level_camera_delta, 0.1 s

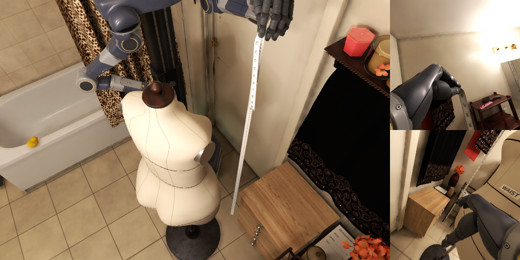R -120 1217 893, 38 92 -11, 63 -35 -69, 96, tips 15 -12 123, 21 106 124, 4 106 125, -13 107 122, -28 104 102. L 128 438 564, -17 47 -87, -27 82 50, 0, tips 14 -42 125, 22 -53 126, 4 -46 125, -12 -47 122, -28 -49 109. Camera 2209, -5 82 57, 100 7 0

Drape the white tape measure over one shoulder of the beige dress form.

R500500500 Lt502486496i498510496m500502498r500499500l500500500
